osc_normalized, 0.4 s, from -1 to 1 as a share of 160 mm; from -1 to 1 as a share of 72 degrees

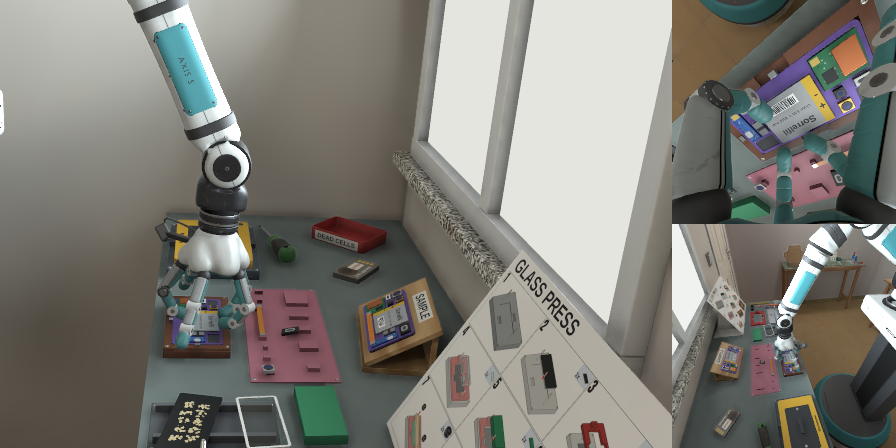R 540 9 28, -7 -7 -100, 99 15 -8, 45, tips 0 -31 132, 113 -37 129, 18 25 133, -18 25 133, -112 -36 130. Camera 698 -1165 615, 2 94 -33, 100 1 9

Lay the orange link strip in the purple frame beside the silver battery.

[0.008, -0.005, 0.028, 0.037, -0.043, 0.001, 0.43, 0.000, 0.000, 0.000, -0.003, 0.001, 0.010, 0.000, 0.000, 0.000, 0.000, 0.000, 0.000, -0.005, -0.001, -0.006]
